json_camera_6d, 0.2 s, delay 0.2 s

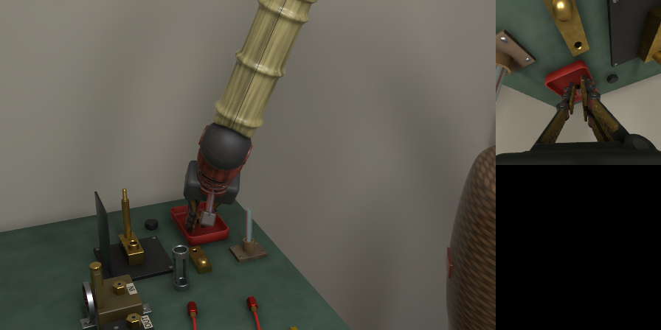R -97 106 1243, -22 50 84, -97 -16 -17, 10. Camera 654, 1 -91 -42
{"arm": {"position": [-0.097, 0.106, 1.243], "rotation": [-0.048, 0.852, -0.521, -0.974, -0.157, -0.167], "gripper": 0.010}}

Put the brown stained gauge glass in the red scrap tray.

{"arm": {"position": [-0.097, 0.107, 1.243], "rotation": [-0.047, 0.851, -0.523, -0.974, -0.156, -0.167], "gripper": 0.025}}
